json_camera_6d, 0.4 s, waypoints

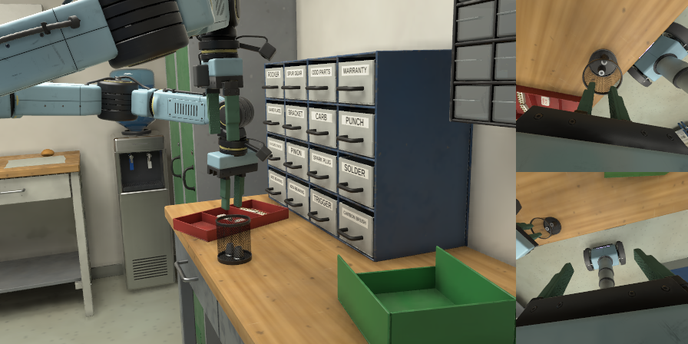R -61 -73 866, 4 98 19, 33 17 -93, 110. L -61 71 1142, -5 96 27, -75 15 -64, 25. Camera 420, -4 -98 -19
{"right": {"position": [-0.061, -0.073, 0.866], "rotation": [0.944, -0.095, 0.317, 0.329, 0.166, -0.929], "gripper": 0.110}, "left": {"position": [-0.061, 0.071, 1.142], "rotation": [0.657, 0.234, -0.717, -0.753, 0.146, -0.642], "gripper": 0.025}}

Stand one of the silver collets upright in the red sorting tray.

{"right": {"position": [-0.061, -0.074, 0.866], "rotation": [0.944, -0.095, 0.317, 0.329, 0.166, -0.929], "gripper": 0.110}, "left": {"position": [-0.060, 0.077, 1.143], "rotation": [0.659, 0.231, -0.716, -0.751, 0.150, -0.643], "gripper": 0.025}}
